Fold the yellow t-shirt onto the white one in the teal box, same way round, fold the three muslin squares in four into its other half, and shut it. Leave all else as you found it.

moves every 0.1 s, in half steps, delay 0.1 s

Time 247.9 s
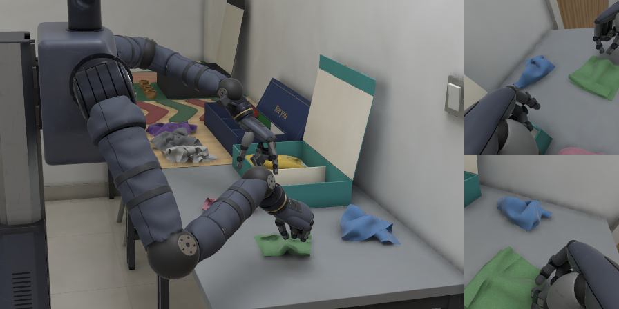C518 R540675636493591541599501516000t516537623i516556624m506544573r490540565l479539559e478643543 L522656705493598480406500535060t515505625i515402625m507457575r490459566l479461559e439592768

hold
hold
R504500501t500505500i500496500 L508502488498496499500t500496500i500505500
R507500504500498500500 L516506474494494500500
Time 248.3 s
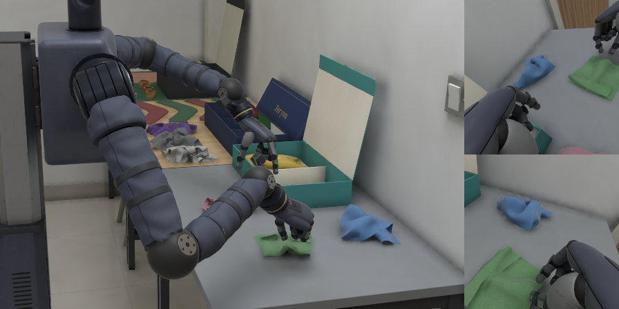C518 R540675637493591541599501516003t515533624i516560625m506544574r490540566l479539559e478643544 L522656705493598480406500535060t515504625i515402625m507457575r490460566l479461559e440592768

R512502508t500505500i500495500 L527510460491490502500i500505500
R514504508502500501500t500505500i501495500 L534514450491486502500t500497500i500505500
R514504508504500499500t500504500i501495500 L536518442491486502500t500497500i500505500
R515504507t500502500 L534518443489486501500t500497500i500505500
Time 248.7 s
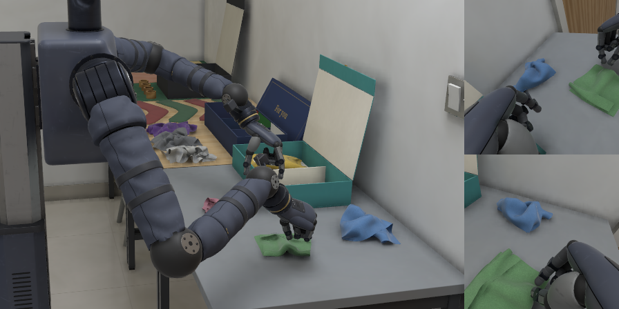C518 R542675638492590542599501517000t515540625i516554626m506544574r490540566l479539559e479643545 L528658695494596474404501527051t515499625i515410625m507457575r490459566l479461559e448597764

R514506508502500499500t501506498i501494498m500500499r500500499l500500499 L531520445489486501500t500497500i500505500
R512506510502500499500t501511496i502489496m500500497r500500497l500500498 L531522445489486501500t500497500i500505500
R510508507l501500497 L531524445489486501500i500505500e540532466
R509508505502500501500t500504499i500495499m500500497r500500497l501501497 L531524445489486501500t500497500i500505500e536532465
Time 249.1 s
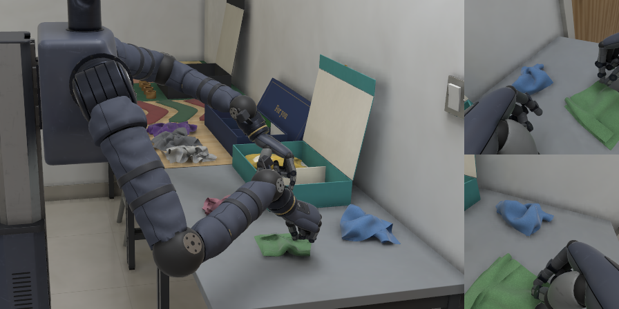C518 R545676640493590544599499517000t515542624i517552626m506544572r490540564l478539558e480644547 L535663683495594465401501517044t515496625i515416625m507457575r490459566l479461559e456604757

R507510504502500501500i500496499m500500497r500500497 L530526444492486500500i500505500e533536462
R506510506m500500497r500501498l500501498 L527528445492488500500t500497500i500505500
R506514506502500499500 L525530445492490500500t500497500i500505500
R506516506r500501499 L527532445492490500500i500505500
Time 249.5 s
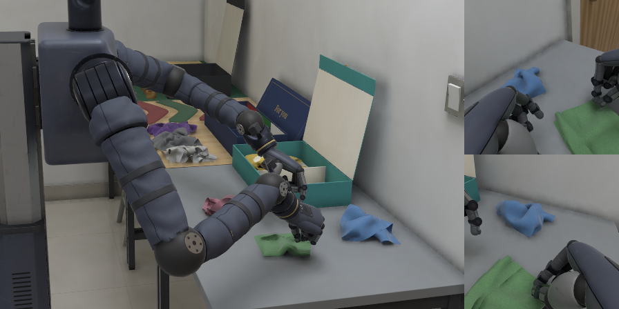C518 R547679641493589545598499517000t515541625i517552626m506544569r490540561l479540555e480644549 L542669671498591459400502508038t515493625i515423625m507457575r490459566l479461559e463612749

R505518504502500501500 L525536447494490500500t500497500i500505500
R503518503 L524536449494490498500t500497500i500505500
R501516502 L519530458494492498500t500496500i500505500
R502512501 L511522470496494499500t500496500i500505500
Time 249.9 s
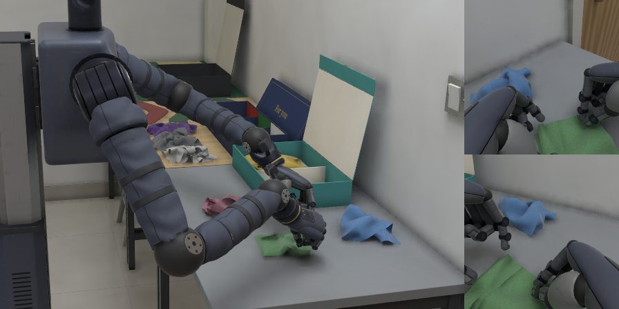C518 R548682642492589546598499517000t515541625i517552626m506544568r490541560l479540555e480645550 L547676660501589454400502501032t515489625i515429625m507457575r490459566l479461559e467620739

R500506500 L507512485498496499500t500495500i500505500
Lt500495500i500506500
Rt501507498i501494498r500500501l500500501 Lt500494500i500506500
Rt501512495i502488495m500500499r500501500l501500500 Lt500494500i500506500
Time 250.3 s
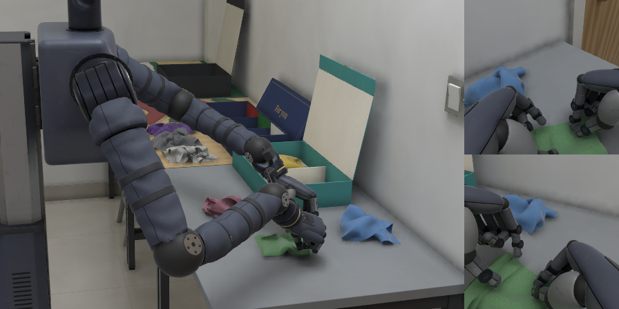C518 R548684642493589546598499517000t515541625i517552626m506544568r490541560l479540555e480645550 L548678657502588453400502498022t515483625i515436626m507457575r490459566l479461559e467622737

Rt502515494i503485494m500500497r500501498l500500498 Lt500494500i501506500
Lt500494500i501506500
R500502500t502514495i500485494m500500497r499501497l500501498 Lt500493500i501506500
R500504500i496487494m500501498l500501498 Lt500493500i501506500
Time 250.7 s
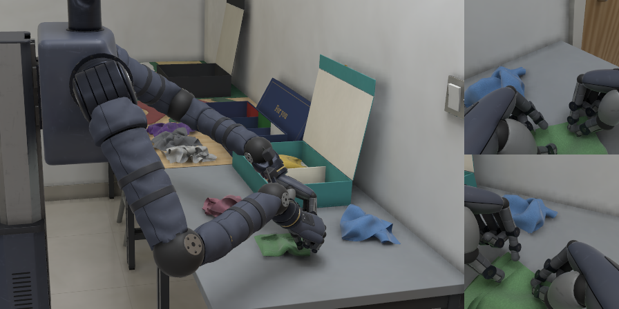C518 R548684642493589546598499517000t514544623i524549625m506544565r490542559l478541553e480645550 L548678657502588453400502498011t515476625i516443626m507457575r490459566l479461559e467622737

R500506500t503512496m500501498r500501498 Lt500493499i501505499
R500508500t504510496i498489495m500501498r500501498l500501498 Lt499493499i500504499
R500508500t506513496i502487495 Lt500494500
R500508500t507513496
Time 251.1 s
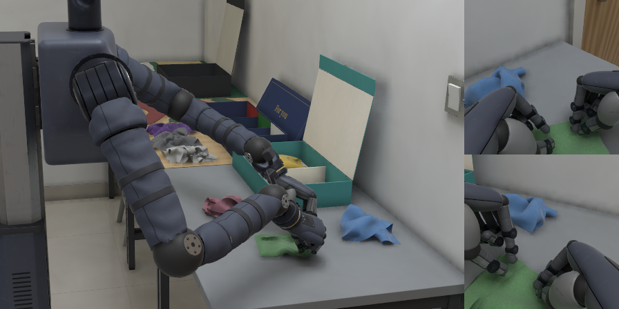C518 R548685642493589546598499517000t510544623i517550625m506545563r490543556l478542551e480645551 L548678657502588453400502499000t515467624i517449625m507457575r490459566l479461559e467622737

R500510500 Lt500495500
Rt507515496i503486494 Lt500494500
Ri503486494l500500501 Lt500495500
Lt500494500
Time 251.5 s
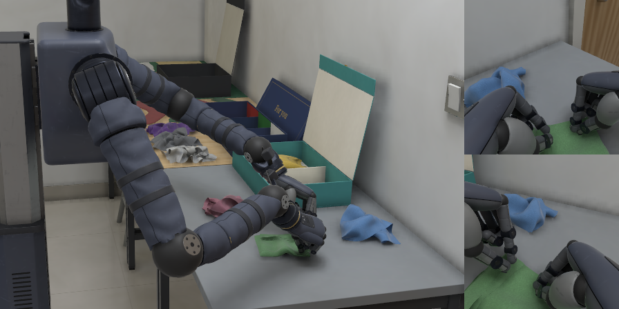C518 R548685642493588546598499517000t509544624i517549625m506545562r490543556l478542550e480646551 L548678657503588453400502499000t515462625i517449625m507457575r490459566l479461559e467622737

R500510500t507515495 Lt501495499i501505499m500500499
Lt500495498i501506498m500500497r500500498l500500498
R500508500 Lr500500497
Lm500500497l500500497
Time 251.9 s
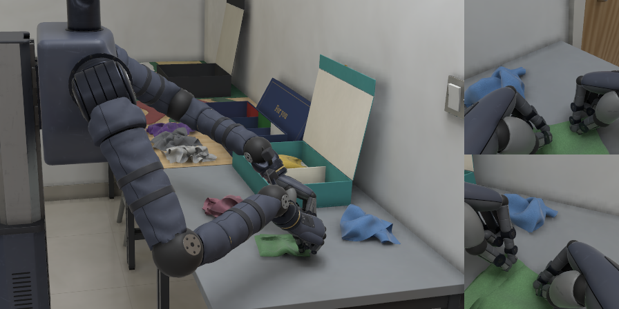C518 R548685642493588546598499517000t509545624i517549625m506545562r490543556l478542551e480646551 L548678657503588453400502499000t515460625i517449625m507456573r490459565l479461558e467622737

Lt501495498m500500497r500500497l500499498
Lm500500497l500499498
Li501504499r499499498
hold
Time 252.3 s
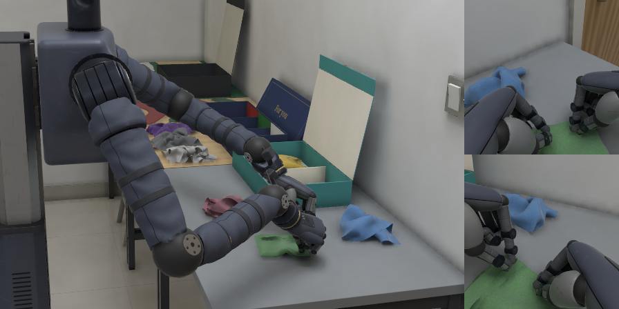C518 R548685642493589546598499517000t509545624i517549625m506545562r490543556l478542551e480646551 L548678657503588453400502499000t515460624i517449625m507456569r490459561l479460555e467622737

hold
Lt500496499
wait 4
Li500503499
hold
hold
Li501503499
hold
hold
Lt500497499i500499500m500500501r500500501l501500501
Lm500500502r500500502
Lm500500503r500501502l500501502
Lr500501502
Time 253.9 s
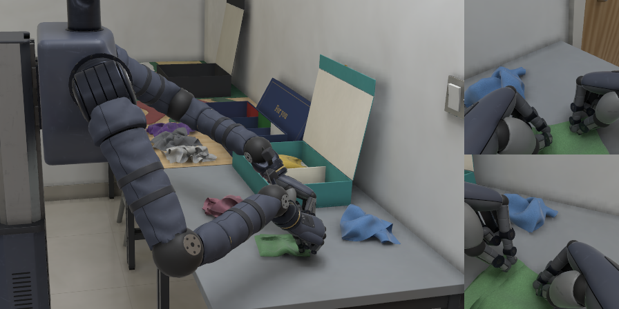C518 R548685642493589546598499517000t509545624i517549625m506545562r490543556l478542551e480646551 L548678657503588453400502499000t515462625i518450625m507457571r490459562l479460556e467622737

L500504500l500500502
L500512500m500500501r500500501
L502518501
L502522501r500500501
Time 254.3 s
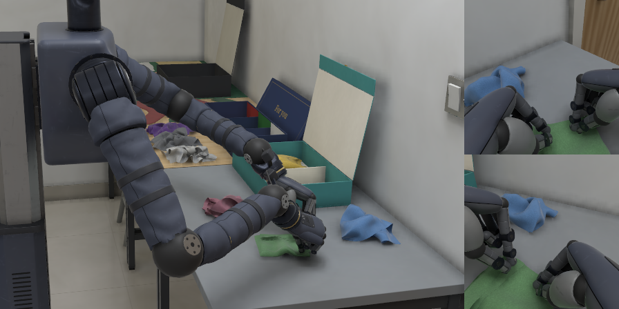C518 R548685642493589546598499517000t509545624i517549625m506545562r490543556l478542551e480646551 L548680657503588453400502499000t515462625i518450625m507457572r490460564l478460558e467623736

R500510500 L500522500
L499520502e501504498
L501516504e502500501
L503512509
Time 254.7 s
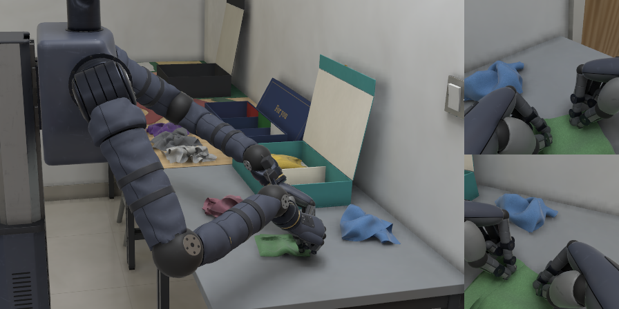C518 R548685642493589546598499517000t509545624i517549625m506545562r490543556l478542551e480646551 L548684657503588453400502499000t515462625i518450625m507457572r490460565l478460558e467624735

L504508516t501491497i501506497m500500499r500500499l501500499
L502504520t501485495i502512495m500500497r500500497l501500498
L502502521t502483494i502513494l501500497
L502502521m500500497r500500497
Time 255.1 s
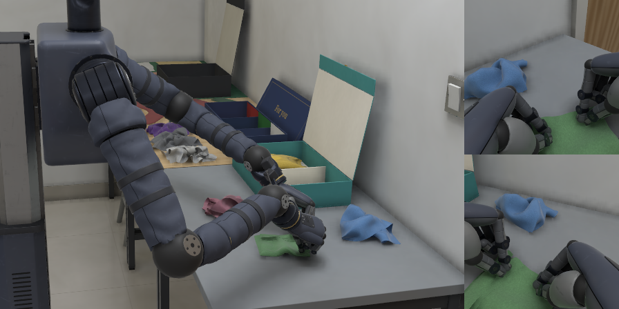C518 R548685642493589546598499517000t509545624i517549625m506545562r490543556l478542551e480646551 L548685661503588453400502499000t514462625i519453624m507456570r490460562l479460556e466623737

L502502521t502482494i501512495m500500497r500500497l500500498
L502502521m500500497l500500498
L502502521m500500497r500499497l500499498
L502502521t503481494m500500497l500499498
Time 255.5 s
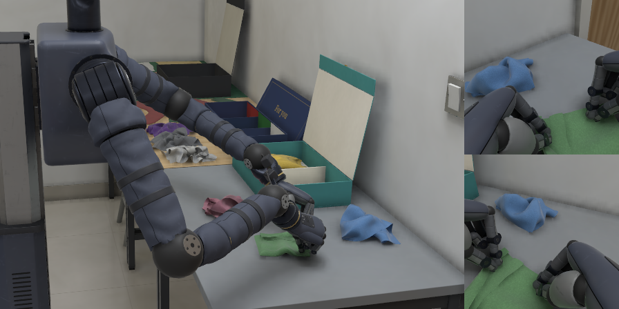C518 R548685642493588546598499517000t509545624i517549625m506545562r490543556l478542551e480646551 L548685665503588453400502499000t514461625i517453624m507456566r490460559l479460554e465622740

L502502520i503513494r500499498l500499498
L502502515i503514494m500499498r500499498l500499498
L502500509
Lm500499499r500499499
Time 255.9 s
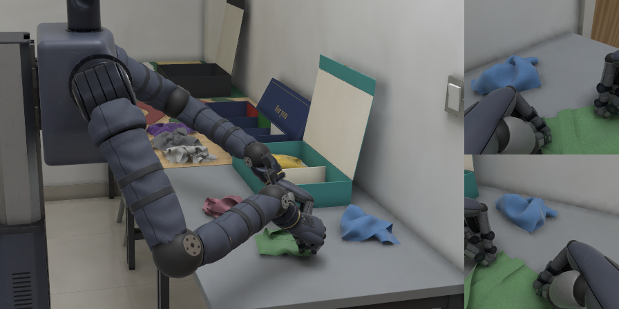C518 R548685642493588546598499517000t509545624i517549625m506545562r490543556l478542551e480646551 L548685668503588453400502498000t514460625i517451625m507456563r490459557l478458551e464621741

Lr500498499
L502502501
hold
hold
L502502501
L504502501
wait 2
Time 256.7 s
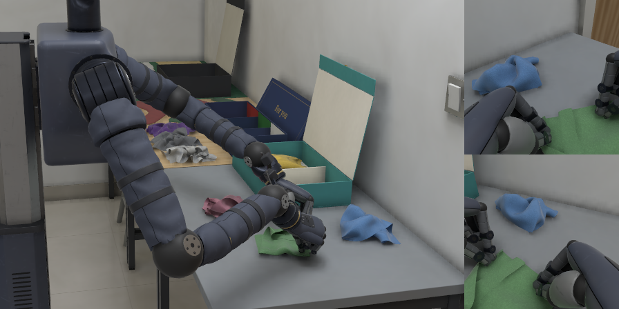C518 R548685642493588546598499517000t509545624i517549625m506545562r490543556l478542551e480646551 L549685668503588453400502498000t514460625i517451625m507455563r490457556l478458551e464621741

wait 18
L501504504
L499504510
L497504516
L496504520
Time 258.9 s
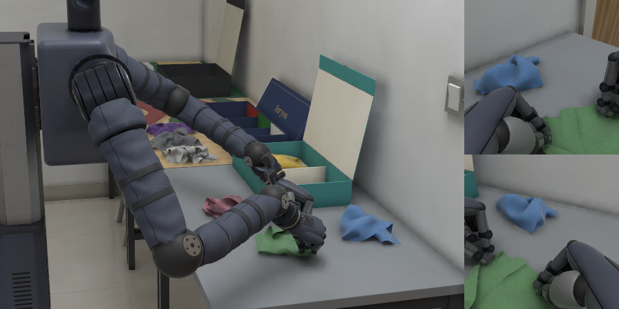C518 R548685642493588546598499517000t509545624i517549625m506545562r490543556l478542551e480646551 L548685670503588453400502499000t514460625i517451625m507455563r490457556l478458551e464620742

L496504520
L496504520
L496502522
L494500521
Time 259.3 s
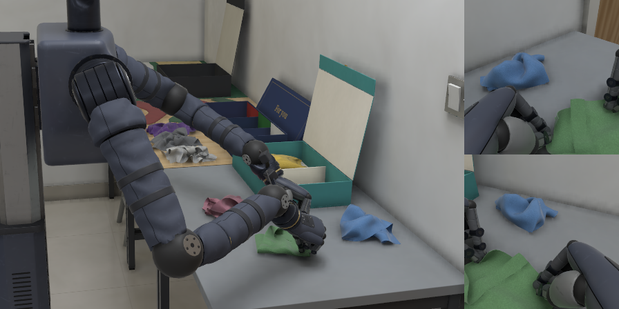C518 R548685642493588546598499517000t509545624i517549625m506545562r490543556l478542551e480646551 L547685674503588453400502498000t514460625i517451625m507455563r490457556l478458551e462619745

L493500517
L492498512
L494492506
L495486503e497488510
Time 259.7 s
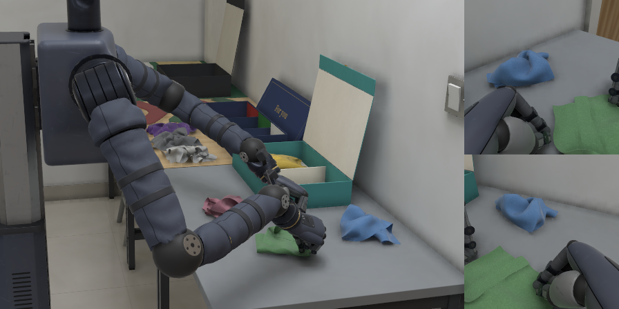C518 R548685643493589546598499517000t509545624i517549625m506545562r490543556l478542551e480646551 L545684677503588453400502498000t513460625i517451625m507455563r490457556l478458551e460618747

L495482503e499486510
L493482502t502496499i500499500m500501504r500502504l501501503
L494482500i500499500m500501507r500502506l501502505
L498486499t503488496i502509497m500501505r500501504l501501503
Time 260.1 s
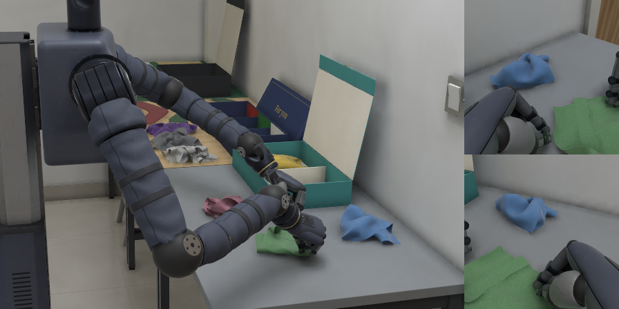C518 R548685643493589546598499517000t509545624i517549625m506545562r490543556l478542551e480646551 L544680677503588453400502498000t514460625i517448626m507456567r490459559l479460554e459616749

L500492500t502493498i501506498m500500499r499500500l500500499
Lt501495498m500500498l500499499
Lt501497499i500502499m499500500r499500500
Lt501498499i500498500m500500504r500501503l501501503
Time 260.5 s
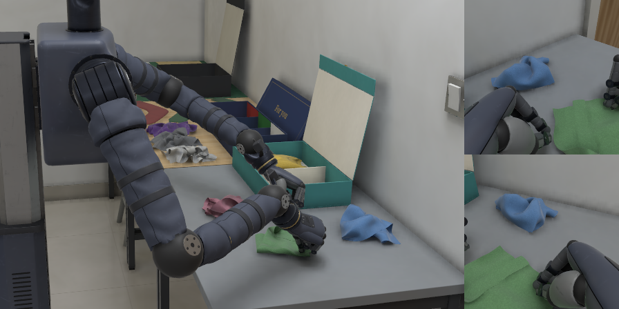C518 R548685642493588546598499517000t509545624i517549625m506545562r490543556l478542551e480646551 L543679677503588453400502498000t513461625i517451625m506456567r490459560l478459554e459616750

Lm500500505r500501504l501501504
Lt501497499m500500504r500501504
Lm500500503r500500503l500500502
Lt501496499
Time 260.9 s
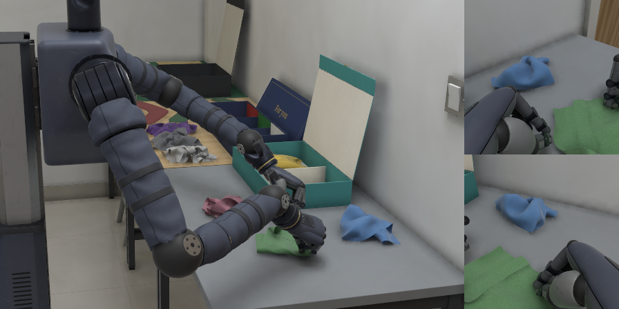C518 R548685642493588546598499517000t509545624i517549625m506545562r490543556l478542551e480646551 L544679677503588453400502499000t514462625i517450625m506456573r490460565l479460558e459616750

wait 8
Lt501497499
hold
hold
Lt501496499i500499500
hold
hold
hold
Li500498500
hold
hold
hold
hold
hold
hold
L505498491t501497499
L508494480
L512492466500502500500
L515494458499504502500t501496499
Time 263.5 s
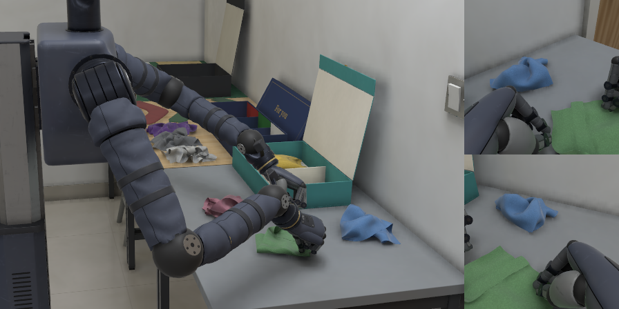C518 R548685643493589546598499517000t509545624i517549625m506545562r490543556l478542551e480646551 L544678675502588453400502499000t514462625i518451625m506456573r490460565l479460559e461616748

L518496455499506502500
L518500455m500500499r500500499
L518506453500504500500
L518512453500504500500e529506465
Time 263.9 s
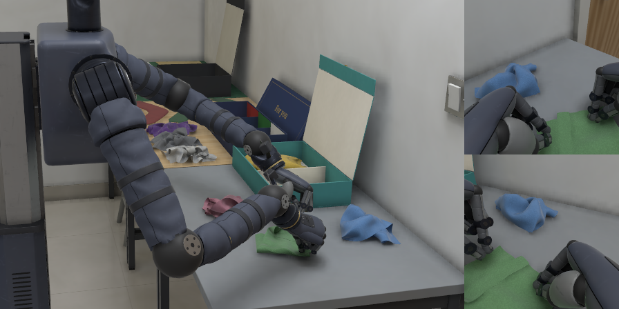C518 R548685643493589546598499517000t509545624i517549625m506545562r490543556l478542551e480646551 L548678665500588453400501502000t514462625i518451625m506456573r490460565l479460559e467618741

L518520462500506500500
L515526471
L509528484
L504526495
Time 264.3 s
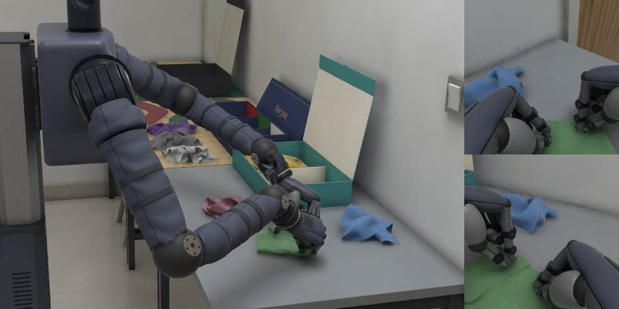C518 R548685642493588546598499517000t509545624i517549625m506545562r490543556l478542551e480646551 L551682657498588453400501505000t514462625i518451625m506456572r490460564l479460559e471619735

L502516501
Lt501494498i501504498
Lt502488496i502509496m500500498r500500498l500500498
Lt502483494i502514494m500500497r500500497
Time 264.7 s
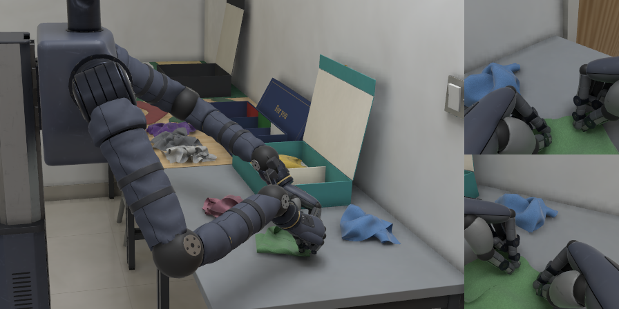C518 R548685643493589546598499517000t509545624i517549625m506545562r490543556l478542551e480646551 L551685657499588453400501505000t514462625i518452625m506456572r490460564l479460558e471620734

Lt502482494i501513494m500500497l501500498
Lm500500497r500500497l501499498
Lt504481494m500500497l501499498
L500504500m500500497r500499497l500500498
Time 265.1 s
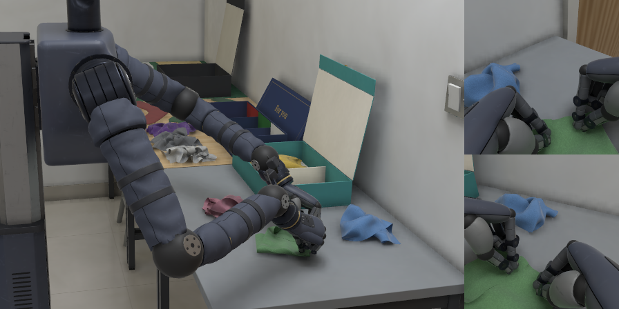C518 R548685642493588546598499517000t509545624i517549625m506545562r490543556l478542551e480646551 L551684657499588453400501505000t512462625i518455624m507456568r490460561l479460555e471620734

Lm500500497r500499497l500500498
Li502512495m500500497l500500498
L502506501t505481494r500499498l500499498
Lm500499498r500499498l500499498
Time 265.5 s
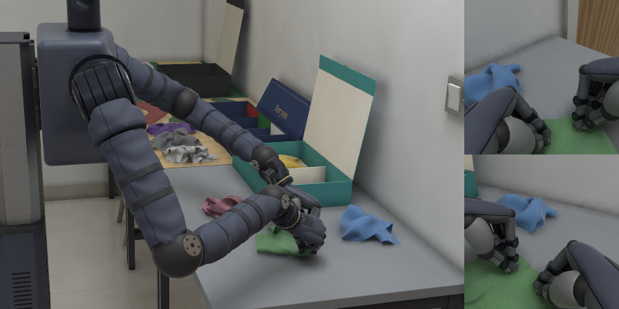C518 R548685642493588546598499517000t509545624i517549625m506545562r490543556l478542551e480646551 L551685657499588453400501505000t512461625i518454624m507456564r490459557l478459552e471621734

hold
L502504501m500499499r500499499l500499499
L503504503t504482494
L502504507
L503504511
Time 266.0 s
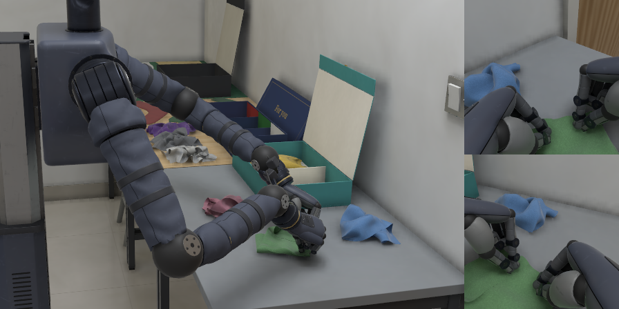C518 R548685642493588546598499517000t509545624i517549625m506545562r490543556l478542551e480646551 L551685657499588452400501505000t513460625i519453624m507455563r490457556l478458551e471620735

L504504516
L504504516
L504506516
L504506514
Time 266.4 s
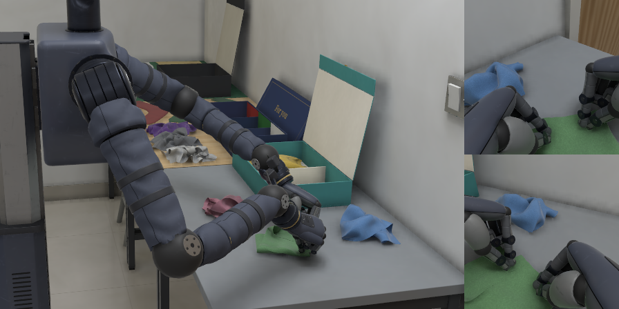C518 R548685643493588546598499517000t509545624i517549625m506545562r490543556l478542551e480646551 L551685660499588452400501505000t513460625i519453624m507455563r490457556l478458551e470620736

L504506516
L503506518
L503506518
L503504518
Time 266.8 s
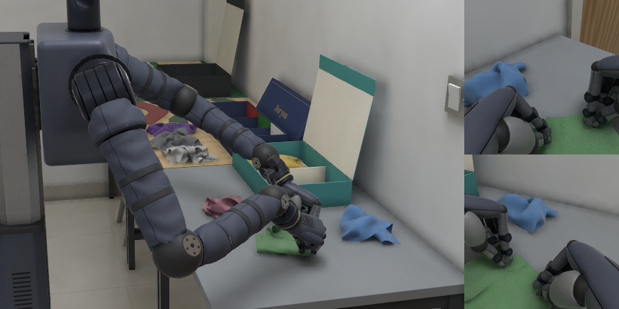C518 R548685643493588546598499517000t509545624i517549625m506545562r490543556l478542551e480646551 L552685662499588452400501505000t513460625i519453624m507455563r490457556l478458551e470619737

R501512498 L503504518
L504504516
L506504514
R501510498 L505504516
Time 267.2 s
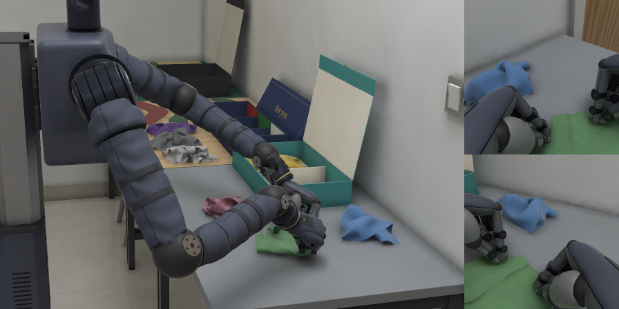C518 R548685643493588546598499517000t509545624i517549625m506545562r490543556l478542551e480646551 L552685665499588452400501505000t512460625i519453624m507455563r490457556l478458551e470618738

L504504516
L504504516
L504504514
L503504511
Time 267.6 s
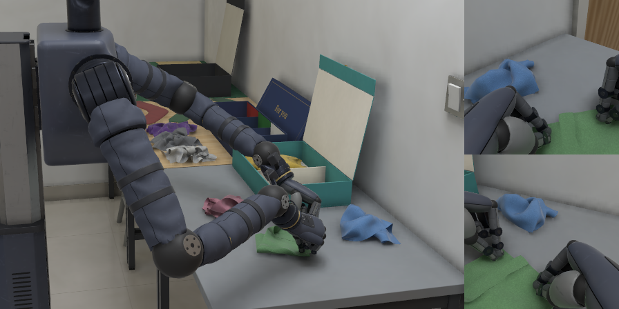C518 R548685643493588546598499517000t509545624i517549625m506545562r490543556l478542551e480646551 L552685668499588452400501505000t512460625i519453624m507455563r490457556l478458551e469617739

hold
hold
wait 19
L500490500
L497478497502498499500
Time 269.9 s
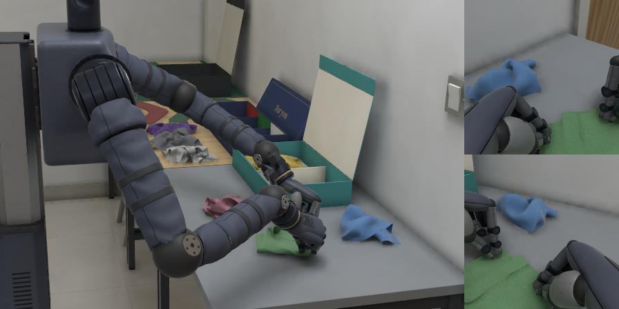C518 R548685643493588546598499517000t509545624i517549625m506545562r490543556l478542551e480646551 L552684669499588453400501505000t511459625i519453624m507455563r490457556l478458551e469617740

L494468492501496498500
L485470487500496500500
L475476480
L465484471t504498500i498497501m500500501r500500501l501501501
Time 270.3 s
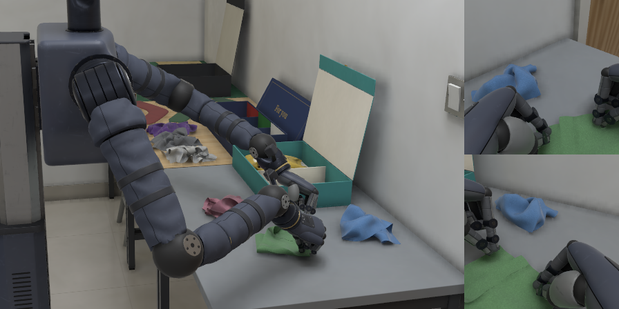C518 R548685643493588546598499517000t509545624i517549625m506545562r490543556l478542551e480646551 L549678666500588453400502503000t511459625i519453624m507455563r490457556l478458551e466617742

L460490467t503499499i498496501m500501505r500501504l501502504
L455494468500500500500t503498499i499497501m500501507r500502506l501502505
L455502470t503496499i501501500m500501507r500502506l501501505
L454510473t503494498i501502499e481518501
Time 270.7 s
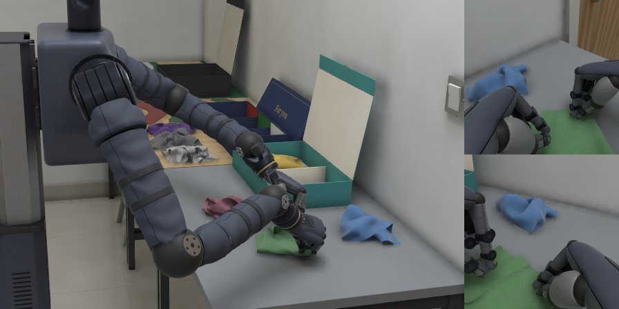C518 R548685643493588546598499517000t509545624i517549625m506545562r490543556l478542551e480646551 L539677659501588453400502503000t512460625i517449626m507456570r490459562l479460556e462621743

L462520480t503493498i501504498m500500501r500500501l500500501e484518499
L472528487t502494498m500500498r500499499l500500499e487520496
L485534493i500504499r500499498l500500498e489518495
L497528497m500500498
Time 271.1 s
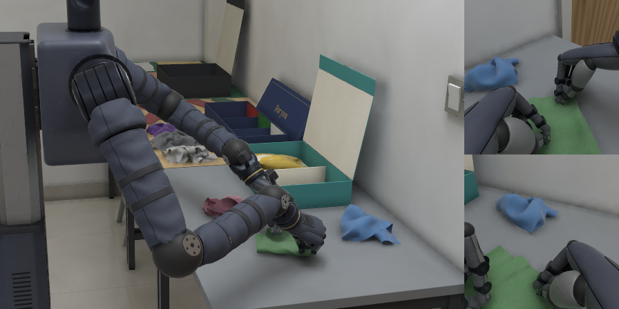C518 R548685643493588546598499517000t509545624i517549625m506545562r490543556l478542551e480646551 L533682656501588453400502503000t513459624i518449625m507456569r490459562l479460556e459625742

L500518500i500504499
Lr500500499
Lt502493498i501509497
Lt503487496i502514494m500500499r500500499l500499499
L502502499t504484495i503517493m500500497r500499498l500499498
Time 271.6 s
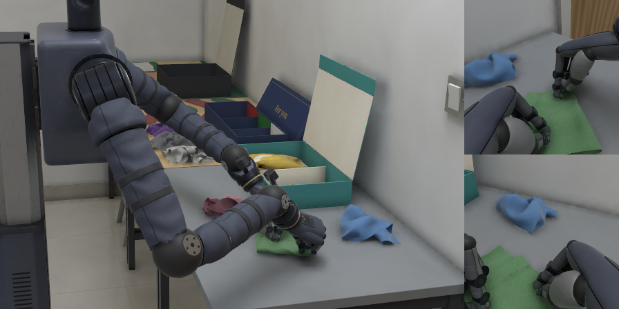C518 R548685643493588546598499517000t509545624i517549625m506545562r490543556l478542551e480646551 L533684656501588453400502503000t512459624i519451625m507456568r490459560l478460555e459626742

Lt504484494r500500497l500499498
Lm500500497r499499497l500499498
Lt506483494i503515493m500499498l500499498
Lm500499498r500499498
Lm500499498l500500499
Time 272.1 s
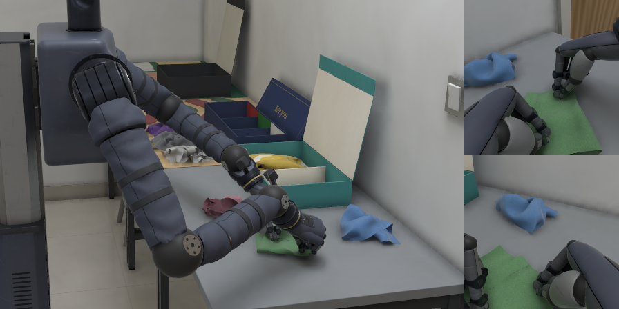C518 R548685643493588546598499517000t509545624i517549625m506545562r490543556l478542551e480646551 L533684656501588453400502503000t510459624i517452624m507456564r490458557l478458552e459626741

Lr500499499
hold
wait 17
L501502504
L500504508
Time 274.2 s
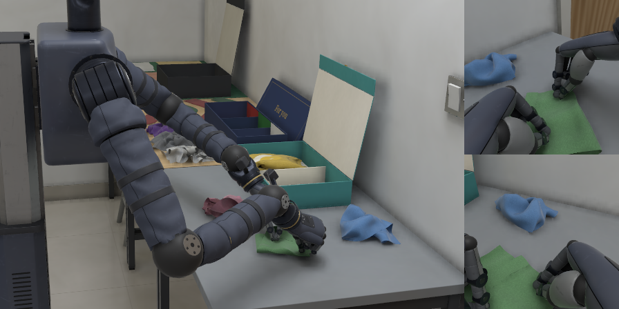C518 R548685643493588546598499517000t509545624i517549625m506545562r490543556l478542551e480646551 L533684656501588453400502503000t510458624i517452625m507455563r490457556l478458551e459626742

L497504511
L496504513
L497504516
L497502518
